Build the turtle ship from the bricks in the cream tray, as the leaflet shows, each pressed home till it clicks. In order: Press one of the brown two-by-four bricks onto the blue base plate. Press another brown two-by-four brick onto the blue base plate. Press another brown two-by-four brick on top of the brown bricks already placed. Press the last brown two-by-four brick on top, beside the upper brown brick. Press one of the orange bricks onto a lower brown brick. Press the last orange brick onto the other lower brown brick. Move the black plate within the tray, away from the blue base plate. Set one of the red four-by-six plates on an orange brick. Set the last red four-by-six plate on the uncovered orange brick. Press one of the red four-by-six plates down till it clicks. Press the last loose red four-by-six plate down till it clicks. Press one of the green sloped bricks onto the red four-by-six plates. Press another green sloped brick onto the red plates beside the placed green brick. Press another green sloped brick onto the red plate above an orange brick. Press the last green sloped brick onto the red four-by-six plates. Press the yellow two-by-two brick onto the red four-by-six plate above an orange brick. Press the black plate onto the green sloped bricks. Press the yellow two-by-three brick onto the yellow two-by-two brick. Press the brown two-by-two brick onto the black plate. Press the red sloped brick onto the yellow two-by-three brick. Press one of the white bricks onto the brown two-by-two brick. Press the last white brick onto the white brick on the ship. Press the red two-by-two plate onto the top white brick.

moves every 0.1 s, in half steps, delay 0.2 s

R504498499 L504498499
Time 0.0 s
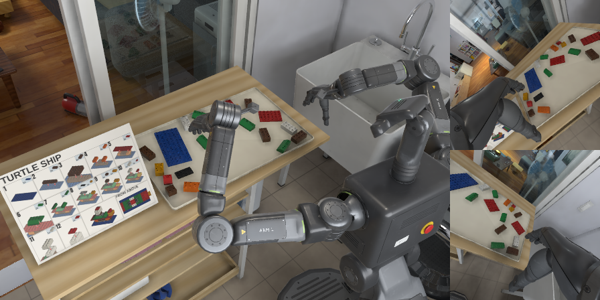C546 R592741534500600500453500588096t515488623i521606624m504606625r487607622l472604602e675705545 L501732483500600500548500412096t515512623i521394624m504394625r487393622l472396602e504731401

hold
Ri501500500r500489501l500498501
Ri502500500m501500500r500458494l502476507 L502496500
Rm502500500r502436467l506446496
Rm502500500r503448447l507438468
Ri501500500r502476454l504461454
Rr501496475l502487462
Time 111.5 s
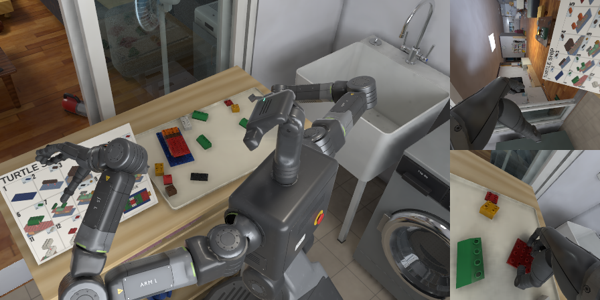C546 R558798592500600500492500600030t517516608i516578609m507543575r490540566l478539559e628721537 L410697413429562467552515416096t515512623i521394624m504394625r487393622l472396602e436715349

Rt500509499i501490498m500500497r500500497l501500497
Rt501512498i502488497m500500497
Rm500500497r500500497
Rm500500497r500500497l501500498
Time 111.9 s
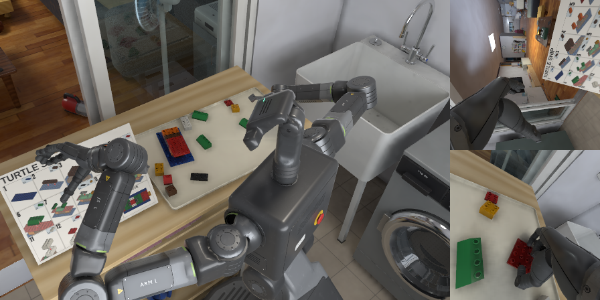C546 R558798592500600500492500600030t516516608i516578609m507543572r490540563l479539557e628721537 L410697413429562467552515416096t515512623i521394624m504394625r487393622l472396602e436715349

Rm500500497l501501498
Rm500500497r500500497l500501498
Rm500500497r500500497l500500498
R498490498
R498480498m500500497r500501497l500501498
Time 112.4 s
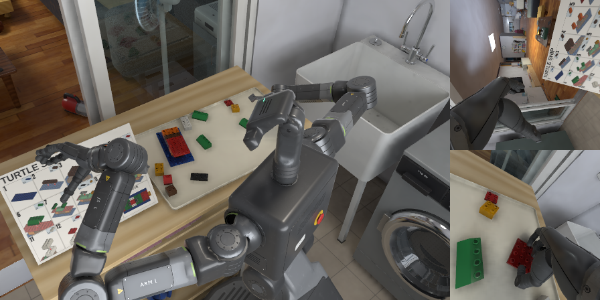C546 R558798592500600500492500600030t516516608i516578609m507544567r491540560l479540554e628721537 L410697413429562467552515416096t515512623i521394624m504394625r487393622l472396602e436715349

R489464496500496500500
R478454490500488500500
R458446482500476500500m500501498r499501499l500501499
R438448473500466500500
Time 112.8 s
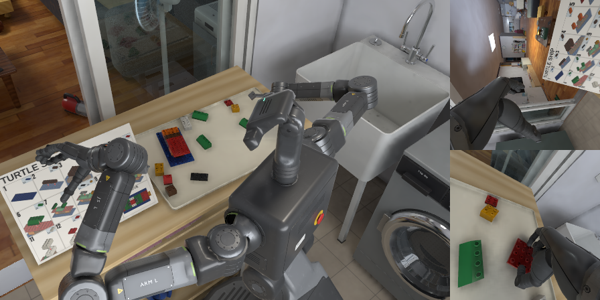C546 R557793591500600500489500599030t516516608i516578609m507544565r491541557l479541552e629720536 L410697413429562467552515416096t515512623i521394624m504394625r487393622l472396602e436715349

R416452465500454500500
R401458460500446500500m500501499r500502499
R387464455500438500500
R378468450500432500500
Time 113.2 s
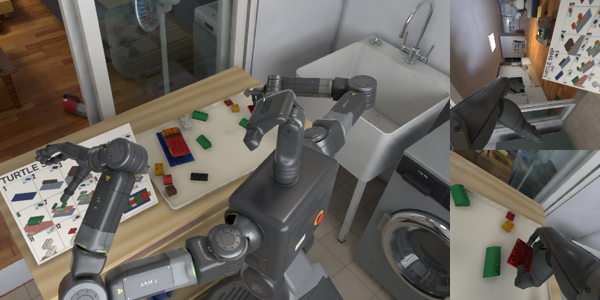C546 R542784585500600500462500593031t516516608i516578609m507545563r490542556l478542551e626722538 L410697413429562467552515416096t515512623i521394624m504394625r487393622l472396602e436715349

R372472448500430500500
R374478447500430500500
R374482447500428502500
R372486448500428502500e409524536
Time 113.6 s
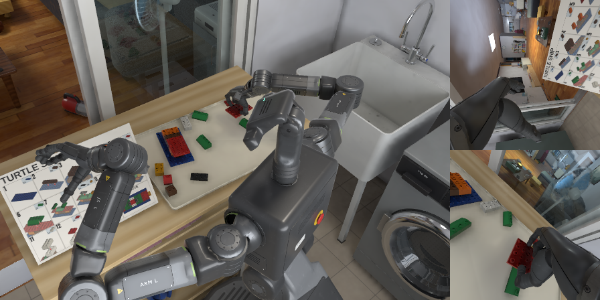C546 R516778574501600500421501562031t516516608i516578609m507545562r490543556l478542551e615727545 L410697413429562467552515416096t515512623i521394624m504394625r487393622l472396602e436715349

R374490447500428502500
R372494448500428500500
R371500446500428500500
R372502448500428502500
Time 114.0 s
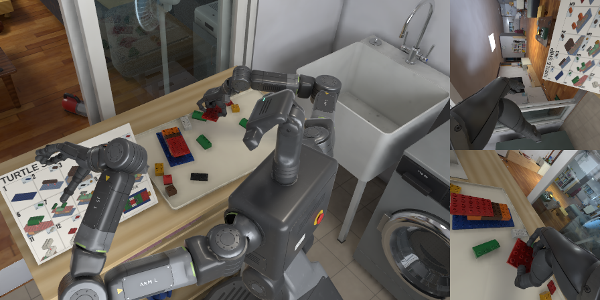C546 R495777565500600500403501525031t516516608i516578609m507545562r490543556l478542551e595732551 L410697413429562467552515416096t515512623i521394624m504394625r487393622l472396602e437715349

R380508450502432502500
R389512452502436502500
R411518460500448502500
R435522472500462502500
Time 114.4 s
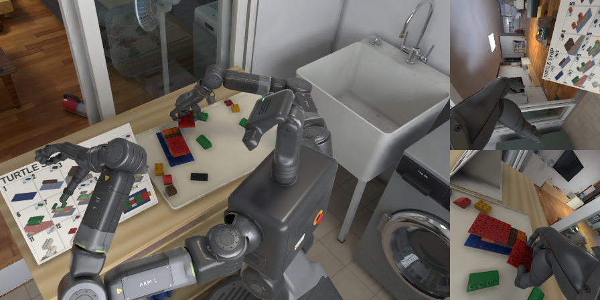C546 R471779555501600500402501479031t516516608i516578609m507545562r490543556l478542551e570737552 L409698413429562467552515416096t515512623i521394624m504394625r487393622l472396602e437715349

R464522485500478502500
R484516493
Re494494501
hold
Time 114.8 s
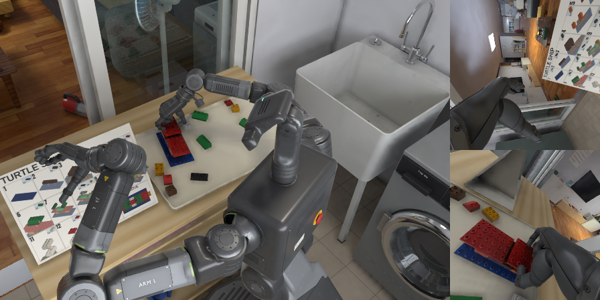C546 R461783550500600500408500462031t516516608i516578609m507545562r490543556l478542551e559740549 L409698413429563467552515416096t515512623i521394624m504394625r487393622l472396602e437715349

R502498502502500500500
hold
hold
hold
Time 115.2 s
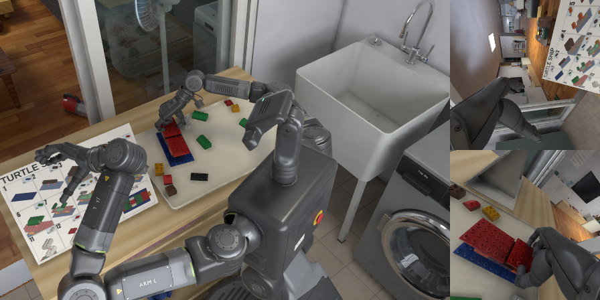C546 R461783551500600500408500462031t516516608i516578609m507545562r490543556l478542551e558739549 L409698413429563467552515416096t515512623i521394624m504394625r487393622l472396602e437715349

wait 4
R506498499
hold
hold
hold
R502498500
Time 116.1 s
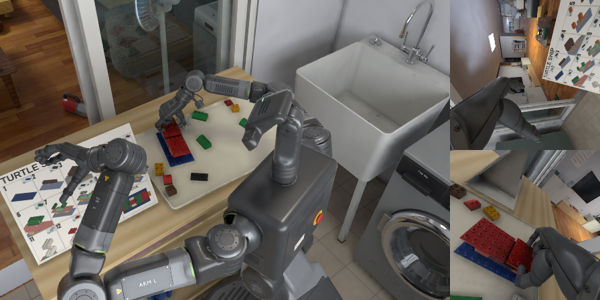C546 R462783551500600500408500462031t516516608i516578609m507545562r490543556l478542551e559739549 L409698413429563467552515416096t515512623i521394624m504394625r487393622l472396602e436715349

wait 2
R502502500
R504506497500502500500
R504508497
R504508499
R502506500
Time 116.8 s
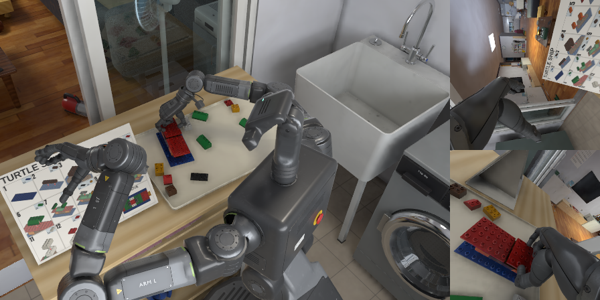C546 R462784551500600500407500462031t516516608i516578609m507545562r490543556l478542551e559740549 L409698413429563467552515416096t515512623i521394624m504394625r487393622l472396602e436715349

R504504497
R503504495
R504504497
R502504500
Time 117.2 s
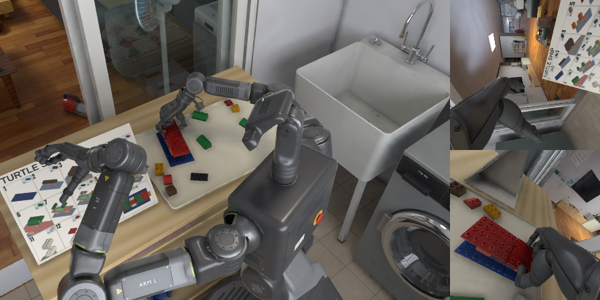C546 R462786550500600500407500462031t516516608i516578609m507545562r490543556l478542551e560740549 L409698413429563467552515416096t515512623i521394624m504394625r487393622l472396602e436715349

hold
hold
hold
hold
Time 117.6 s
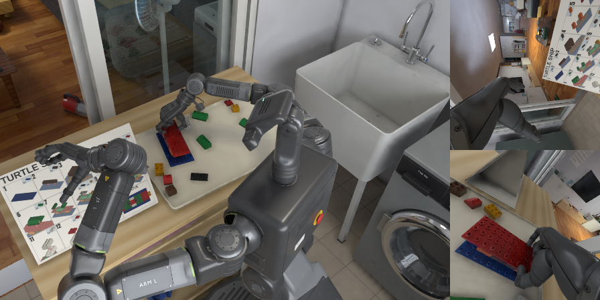C546 R462786550500600500407500462031t516516608i516578609m507545562r490543556l478542551e560741549 L409698413429563467552515416096t515512623i521394624m504394625r487393622l472396602e436715349

R502498500
R500494500
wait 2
R502500500
R502504500
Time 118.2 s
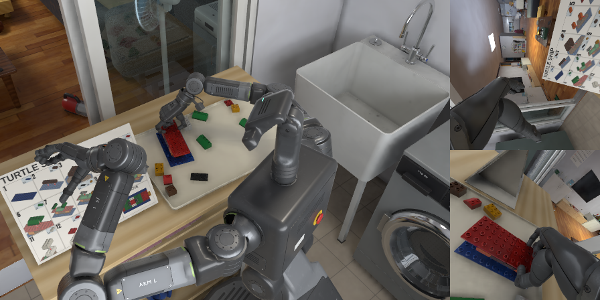C546 R462786550500600500407500462031t516516608i516578609m507545562r490543556l478542551e559740549 L409698413429563467552515416096t515512623i521394624m504394625r487393622l472396602e436715349

hold
R502502500
hold
hold
hold
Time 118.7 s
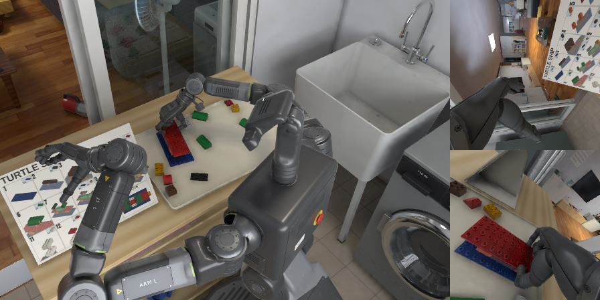C546 R462786550500600500407500462031t516516608i516578609m507545562r490543556l478542551e559741549 L409698413429563467552515416096t515512623i521394624m504394625r487393622l472396602e436715349

R502506500
R504510499
R504516499
R504522499
R504524499
R506526501
R506526501
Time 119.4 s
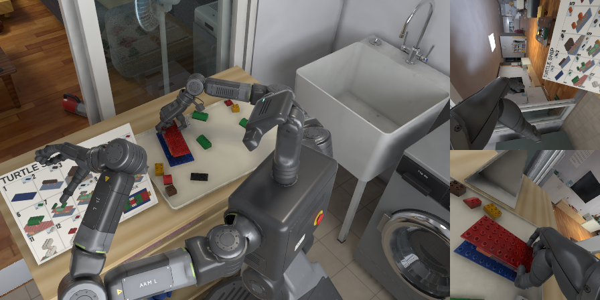C546 R462787550499600500407499463031t516515608i516578608m507545562r490543556l478542551e560741549 L410697413429563467552515416096t515512623i521394624m504394625r487393622l472396602e436715349

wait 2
R504522499
R504516499
R504510499
R504506499
R504504499
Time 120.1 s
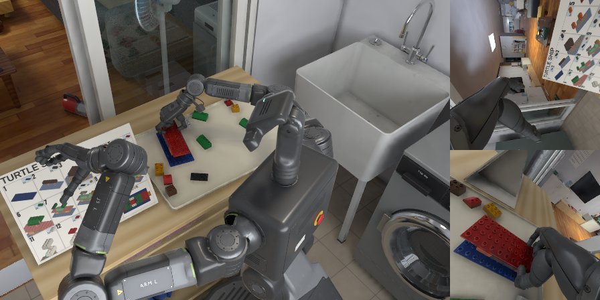C546 R462787550499600500407499463031t516516607i516578608m507545562r490543556l478542551e560741549 L410698413429563467552515416096t515512623i521394624m504394625r487393622l472396602e436715349

R504502499
hold
R502502500
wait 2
R502498500t500509498i501491498
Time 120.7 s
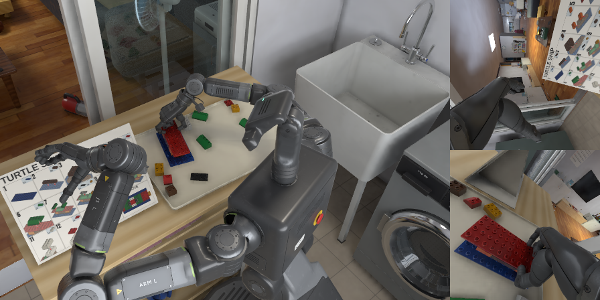C546 R462787550500600500407500462031t516516608i516578609m507545562r490543556l478542551e559741549 L409698413429563467552515416096t515512623i521394624m504394625r487393622l472396602e436715349

Rt500503500i500497500
R502496500t500499501i500500501
R504494499t500498502i500502502
R504488499t500497503i500502503
R502482500i500502503
R502470500m500500501
R502462500t499499501i499501501m500499505r500499502l500500503
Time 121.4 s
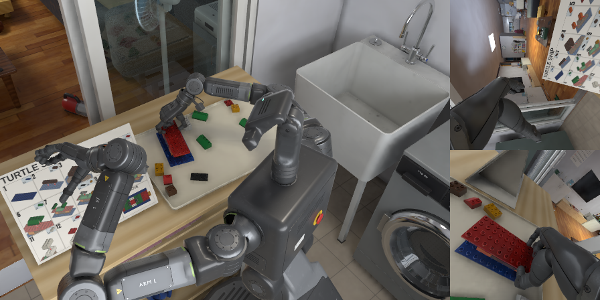C546 R462785550500600500407500462034t516514611i516580611m507545562r490543556l478542551e560740549 L409698413429563467552515416096t515512623i521394624m504394625r487393622l472396602e436715349

R502462500m500499506r500498506l501498505
R502472500m500500506r500498504l500499503
R502484500i500501500m500500506r500497504l501498505
Rm500499505r500498503
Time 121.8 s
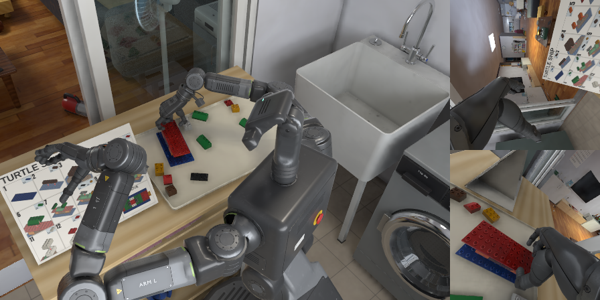C546 R462779550500600500407500462036t515512612i515581613m507544567r490541560l479541555e559738550 L409697413429563467552515416096t515512623i521394624m504394625r487393622l472396602e436715349

Rm500499504r500499503
Rr500500502l500500502
Rr500500502
Rt504502501i500503501m500500502l500500501
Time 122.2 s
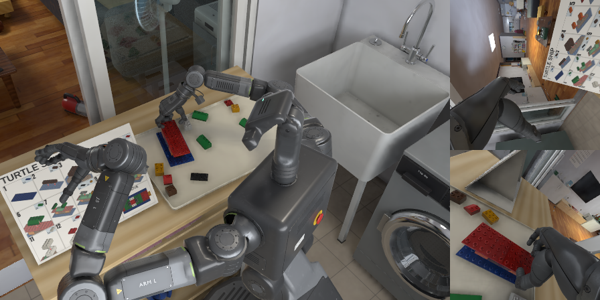C546 R462778550500600500407500462036t515512612i515582613m507544574r490539564l479539559e559738550 L409698413429563467552515416096t515512623i521394624m504394625r487393622l472396602e436715349

Rt528516503i501518503m499499515r500498505l500500501
Rt549537495i503541498m497528545r498507533l499500516
Rt551557480i506549490m497581545r494548555l492521540
Rt528567465i508541482m499602516r488594536l483565537
Rt498559463i508519488m501580488r491597501l482578513
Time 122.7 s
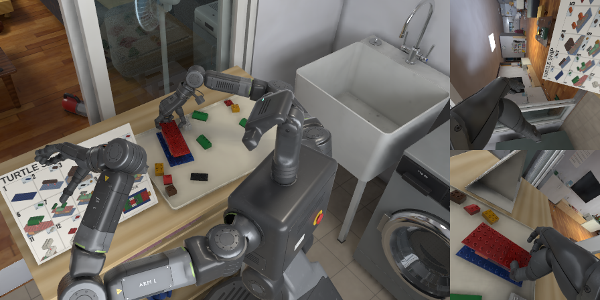C546 R462778550500600500407500462033t552533614i516611615m505552606r492539585l478538568e559738550 L409698413429563467552515416096t515512623i521394624m504394625r487393622l472396602e436715349

Ri506509492r499560481l484560489
Rt490515490i502499501m500508494
Rt495495504i495478518m499480512r501494504l497504496
Rt492478513i491445529m499432515r504454518l502483509
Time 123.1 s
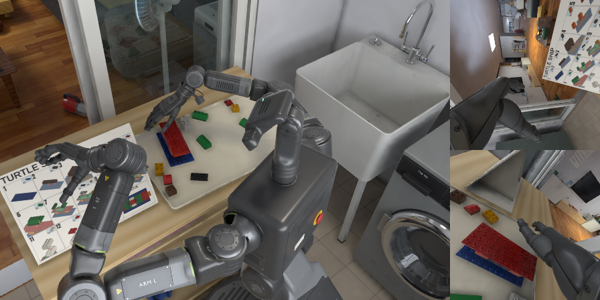C546 R462778550500600500407500462030t564600574i525641599m505647608r480639603l459616592e559738550 L409698413429563467552515416096t515512623i521394624m504394625r487393622l472396602e436715349

Rt479464514i493420522m501403483r508412498l512441510
Rt468456503i497431508m502422455r509413461l519425480
Rt470464494i500461498m502462456r505447448l516442461
Ri501486498r502485463l511477462
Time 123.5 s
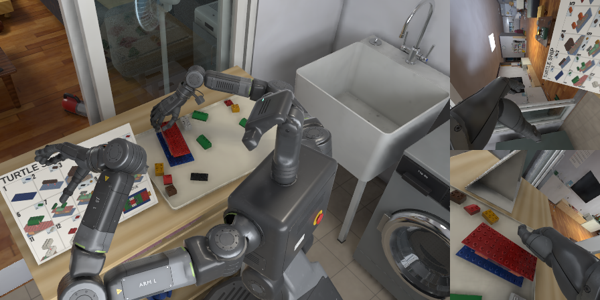C546 R462778550500600500407500462000t548575588i516577629m504563612r487572615l465580603e559738550 L409698413429563467552515416096t515512623i521394624m504394625r487393622l472396602e436715349

Rt490489498i500496499
Rt496495498m500500495r500500496l501500495
R502498500497500507500t498498499i500496499l500500498
R504502501493500516500i500496499
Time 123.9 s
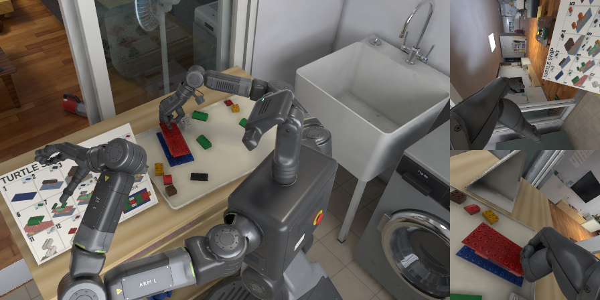C546 R462778550500600500407500462000t522545582i517551625m506544578r490540567l478539561e559738550 L409698413429563467552515416096t515512623i521394624m504394625r487393622l472396602e436715349

R505508503490500524500i500497499l500500499
R507516503489500529500
R505518503490500524500
R505518503493500516500
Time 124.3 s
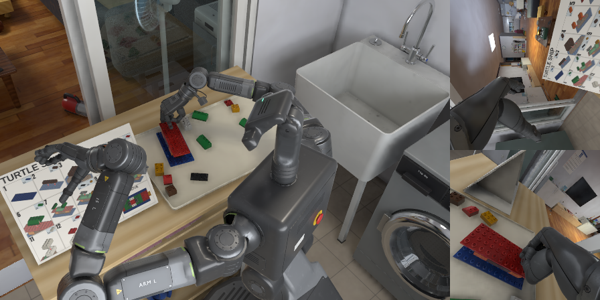C546 R462779550490599496408489463000t522544581i517547624m506544575r490540566l478539560e565742550 L409698413429563467552515416096t515512623i521394624m504394625r487393622l472396602e437715349

R500512500
hold
R502500498
hold
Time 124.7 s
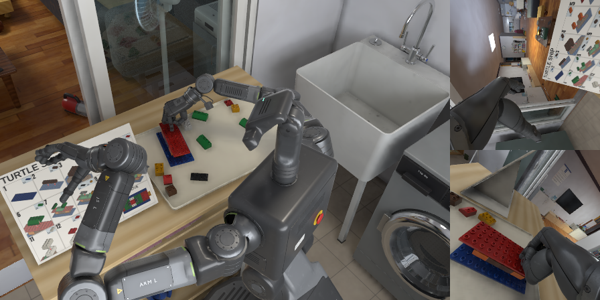C546 R462783551480598492409479463000t521544581i517546624m506544575r490540566l478539560e567746549 L409698413429563467552515416096t515512623i521394624m504394625r487393622l472396602e436715349

hold
hold
R504504499
R504510499i500502501
R506514501
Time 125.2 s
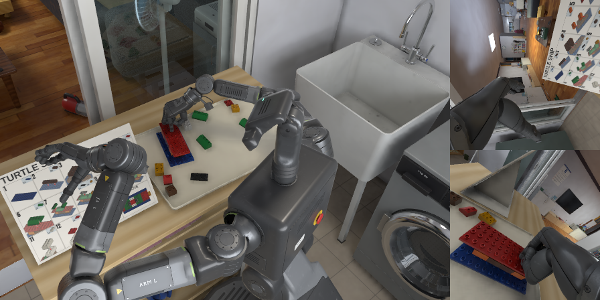C546 R462783551481598492409479463000t521544581i517546624m506544575r490540566l478539560e567746549 L409698413429563467552515416096t515512623i521394624m504394625r487393622l472396602e436715349

R506518501
R506524501i499502501
R506530501
R508536500
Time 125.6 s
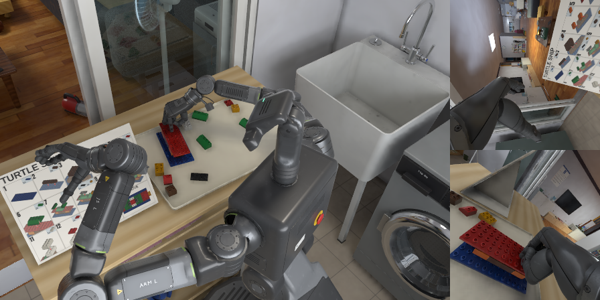C546 R462783551479597492410477463000t521544581i517548624m506544575r490540566l478539560e568746549 L410697413429562467552515416096t515512623i521394624m504394625r487393622l472396602e436715349

R509540502
R509544502i500502501
R509546502
hold
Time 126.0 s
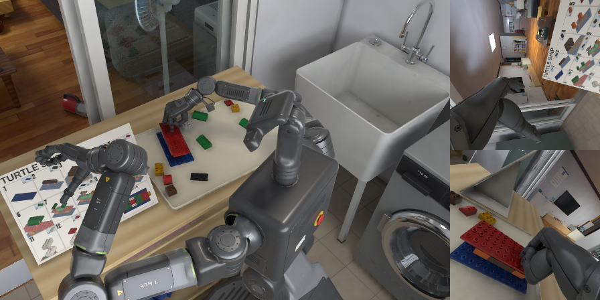C546 R463783551478597491410476464000t521544581i517548625m506544575r490540566l478539560e568747549 L410697412429562467552515416096t515512623i521394624m504394625r487393622l472396602e437715349

hold
hold
R506554501i500499500
R509560502
R509560502i500498499
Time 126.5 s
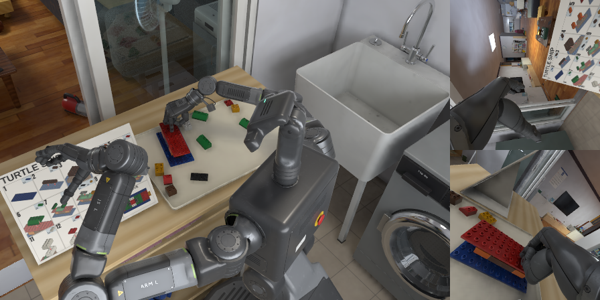C546 R463783551477597491410476464000t521545581i517550625m506544575r490540566l478539560e569747549 L410697412429562467552515416096t515512623i521394624m504394625r487393622l472396602e436715349

Ri500499500
R509558502i499500500
hold
hold
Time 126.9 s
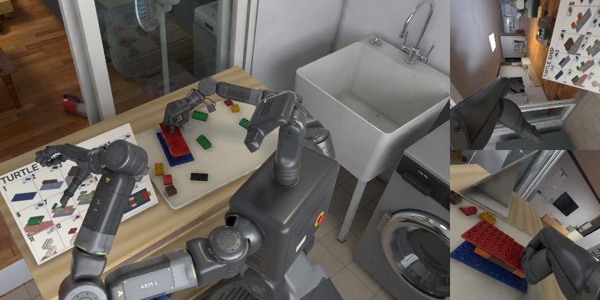C546 R463784551476597491410475464000t521544581i517549625m506544575r490540566l478539560e569748549 L410697412429562467552515416096t515512623i521394624m504394625r487393622l472396602e436715350

R504536501
R498516500i500499500
R498504498
R500494500i500498499
R502484500
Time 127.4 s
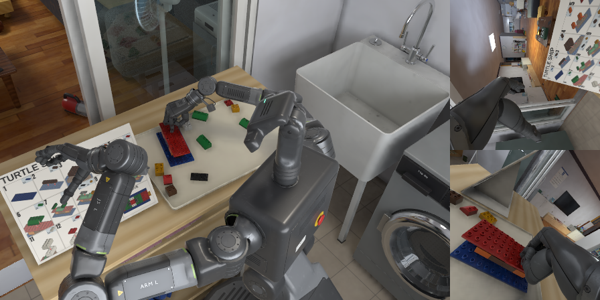C546 R463783551479597491410477463000t521544581i517549625m506544575r490540566l478539560e568747549 L410698413429563467552515416096t515512623i521394624m504394625r487393622l472396602e436715350

R502478500i500498499
R502480498
Ri500499500
hold
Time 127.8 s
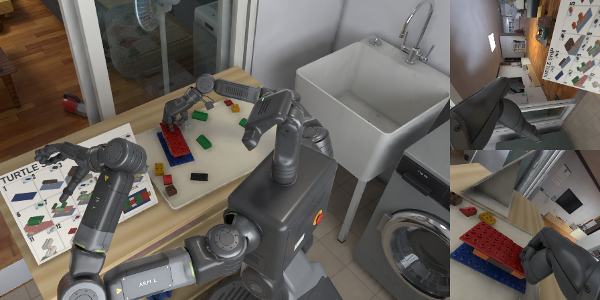C546 R463781551481598492409479463000t521545581i517547624m506544575r490540566l478539560e568745549 L409697413429562467552515416096t515512623i521394624m504394625r487393622l472396602e436715349

Ri500501500
hold
R502500508
R502502522
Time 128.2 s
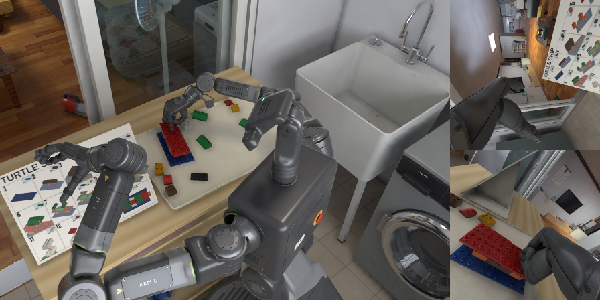C546 R463781551481598492409479463000t521544581i517546624m506544575r490540566l478539560e568745549 L409697413429563467552515416096t515512623i521394624m504394625r487393622l472396602e436715349

R501506526502500500500
R500512518
R501512506
hold
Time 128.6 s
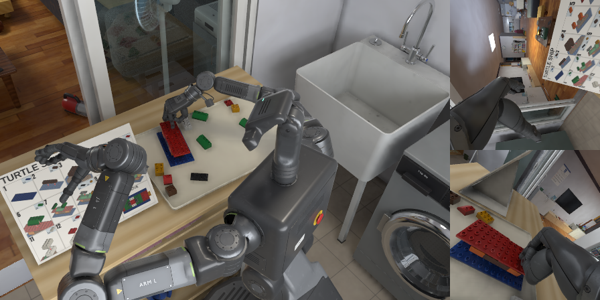C546 R462782555481598492409479463000t521544581i518546624m506544575r490540566l478539560e566746549 L409697413429563467552515416096t515512623i521394624m504394625r487393622l472396602e436715349

R502500500
hold
hold
R502500500i499503501
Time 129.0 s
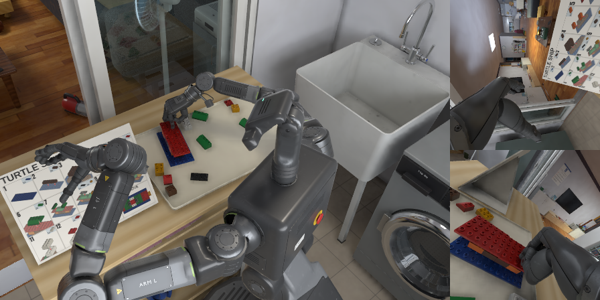C546 R462783555481598492409479463000t521544581i518546624m506544575r490540566l478539560e566746549 L409697413429563467552515416096t515512623i521394624m504394625r487393622l472396602e436715349

hold
R504504499
R504508501i499503501
R504514501i499503501
R506518501
R506524501
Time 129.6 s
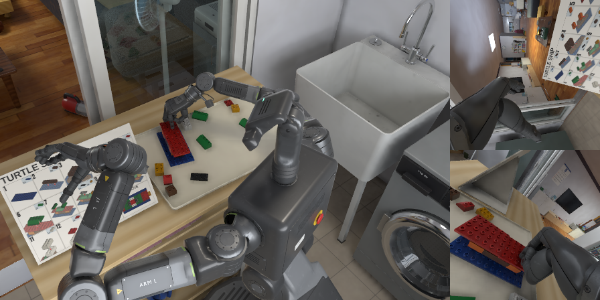C546 R462783555480598492409479463000t521544581i517548625m506544575r490540566l478539560e566746549 L409697413429563467552515416096t515512623i521394624m504394625r487393622l472396602e436715349

R506528501
R506534501
R509540502
R509544502
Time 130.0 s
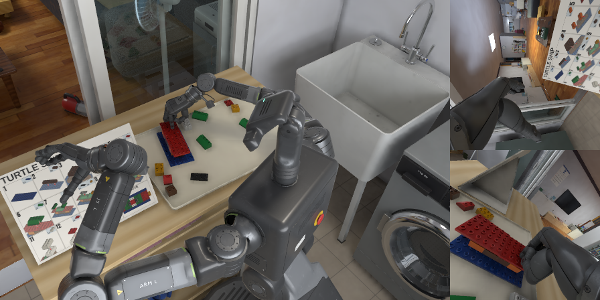C546 R463783555479597493410478463000t521544581i517548625m506544575r490540566l478539560e567747549 L410697412429562467552515416096t515512623i521394624m504394625r487393622l472396602e436715349

R509544502
R506544501
R506544501
Ri500499500
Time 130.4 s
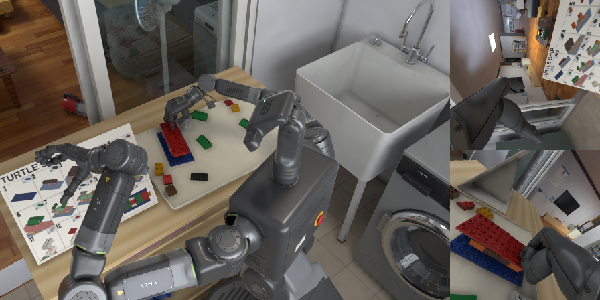C546 R463784555478597492410477463000t521545581i517550625m506544575r490540566l478539560e567748549 L410697412429562467552515416096t515512623i521394624m504394625r487393622l472396602e437715349

hold
Ri500498499
R506546501
R509552502
R511560502i501496498
R511562502i501496499
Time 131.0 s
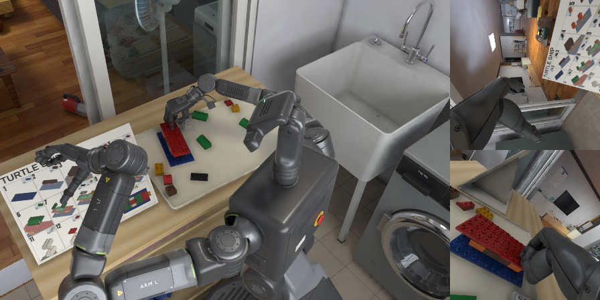C546 R463784555477597492410476463000t521545581i517550625m506544575r490540566l478539560e567748549 L410697412429563467552515416096t515512623i521394624m504394625r487393622l472396602e437715349

R511562502i500497499
hold
Ri500496499
Ri501496499
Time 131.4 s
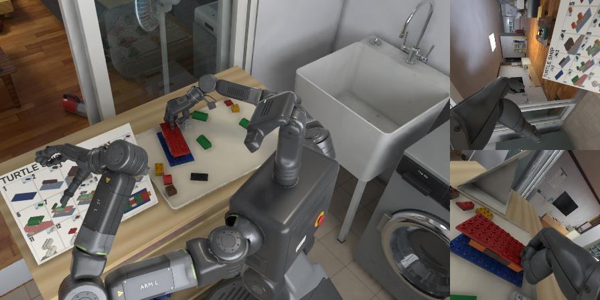C546 R463784555476597492410475464000t521545581i517550625m506544575r490540566l478539560e568748549 L410697412429562467552516416096t515512623i521394624m504394625r487393622l472396602e436715350

R506550501i501495499
R502526500
R500510498i501495498
R500498498
R502490498i501494498
